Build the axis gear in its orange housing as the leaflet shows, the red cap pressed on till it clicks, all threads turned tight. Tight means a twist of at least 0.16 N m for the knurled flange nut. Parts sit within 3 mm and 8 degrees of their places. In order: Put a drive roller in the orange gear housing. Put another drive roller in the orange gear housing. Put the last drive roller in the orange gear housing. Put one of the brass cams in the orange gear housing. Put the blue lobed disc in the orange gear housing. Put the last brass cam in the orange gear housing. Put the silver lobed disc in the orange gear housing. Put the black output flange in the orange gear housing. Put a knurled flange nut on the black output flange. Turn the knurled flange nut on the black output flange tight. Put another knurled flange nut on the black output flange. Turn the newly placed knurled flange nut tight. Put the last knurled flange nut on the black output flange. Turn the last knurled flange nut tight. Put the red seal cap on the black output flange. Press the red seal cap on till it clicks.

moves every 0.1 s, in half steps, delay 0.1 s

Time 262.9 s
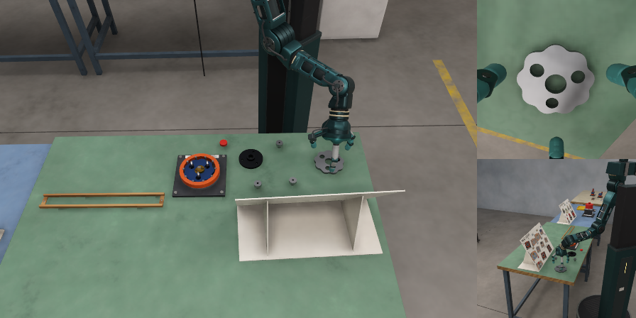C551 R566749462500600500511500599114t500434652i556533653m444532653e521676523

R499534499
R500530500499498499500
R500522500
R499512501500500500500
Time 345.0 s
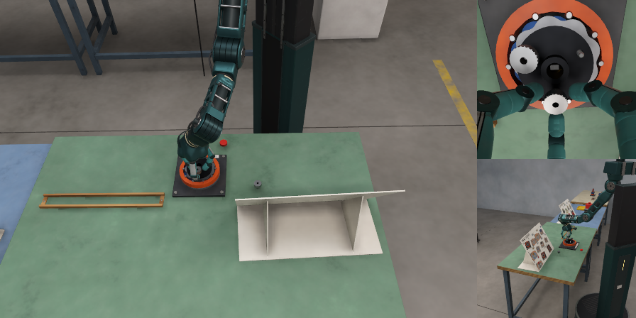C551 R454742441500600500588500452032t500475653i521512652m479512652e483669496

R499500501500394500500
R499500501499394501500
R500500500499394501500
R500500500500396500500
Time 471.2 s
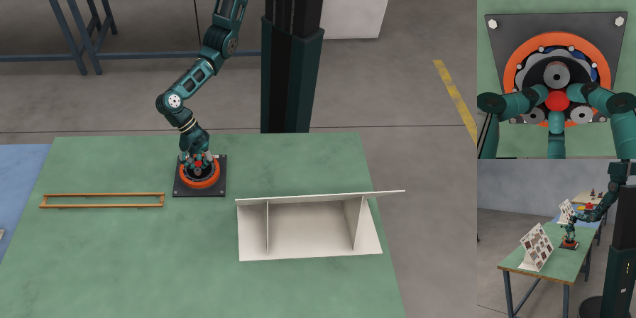C551 R454742449500600500415500552023t500481653i518510653m483510653e476669511

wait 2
R500498500
R500496500
hold
R499496499t500509496i490494495m510494495
Rt500510495i488493494m511493494
Rt500511495i487492493m512493493
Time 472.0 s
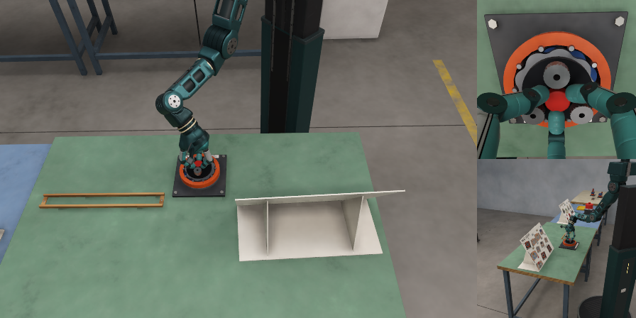C551 R454742449500600500415500552021t500482653i517510652m483510652e476669511

Rt500509496i490494495m510494495
Rt500503499i497498499m503498499
Rt500499500i501500500m499500500
Rt500498500i501501500m499501500
Rt500498500i502501500m499501500
Rt500498500i502501500m498501500
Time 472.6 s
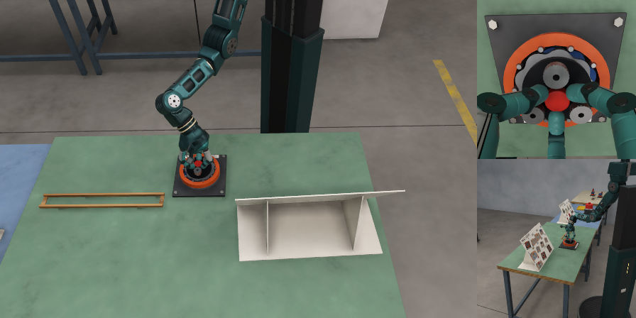C551 R454742449500600500415500552024t500481653i518510653m482511653e476669511

Rt500494500i504502500m496502500
hold
Ri502501500m498501500
hold
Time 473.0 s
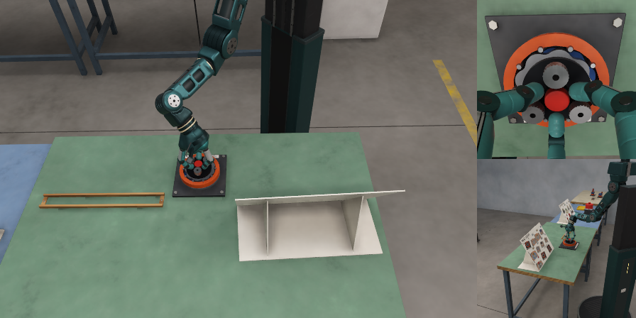C551 R454742449500600500415500552033t500475653i522512652m478513653e476669511

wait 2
R501474504t500495500i505503500m496502500
R504444510t500489500i510506500m491505500
R516426532t500485500i514508500m486508500
R529420559t500485500i514508500m486508500
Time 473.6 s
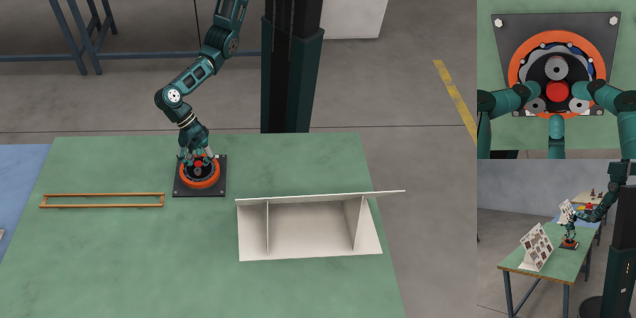C551 R454736450500600500415500552042t500470653i525515652m475514653e477670513

R534422573
R534428573
R527446555
R516464535500500500500
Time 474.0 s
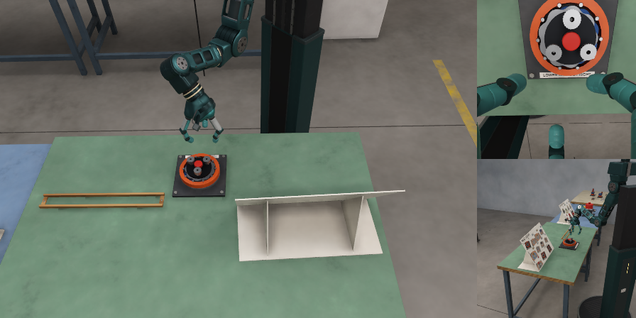C551 R461719464500600499415500552072t500455653i538522652m462522653e484677525

R507482516
R503496506
hold
hold
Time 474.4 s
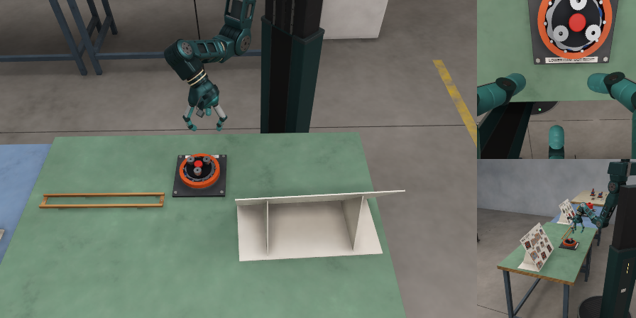C551 R463714468499600499415500552073t500455653i539523652m461522653e486678528

hold
hold
hold
hold
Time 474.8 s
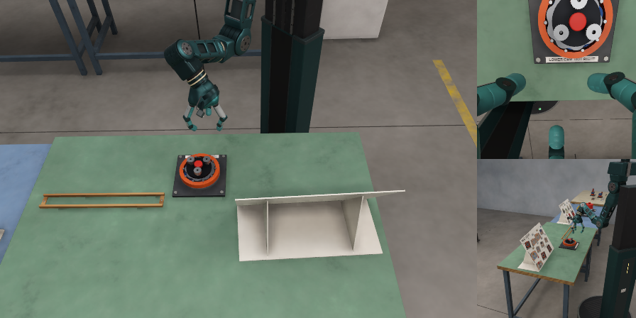C551 R463714469500600499415500552073t500455653i539523652m461522653e486678528

hold
hold
hold
hold
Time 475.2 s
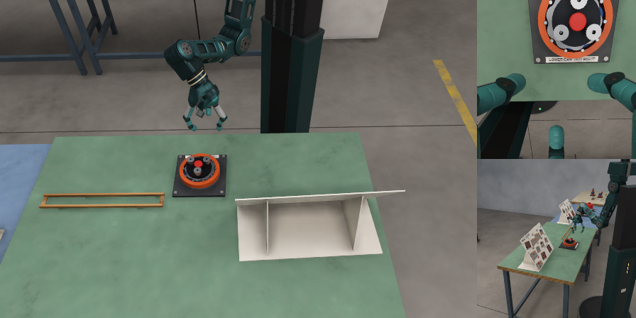C551 R463714469500600499415500552073t500455653i539523652m461522653e486678528

done
